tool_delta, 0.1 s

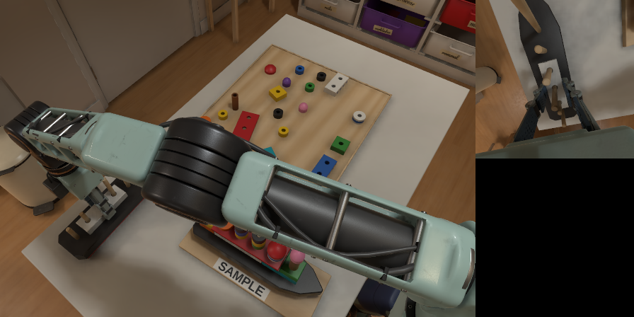R -330 705 344, 1 100 0, 82 -1 -57, 37. Base. Camera 767, -2 83 55, 100 2 0

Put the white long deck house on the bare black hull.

R500500501500500500517 B500500500
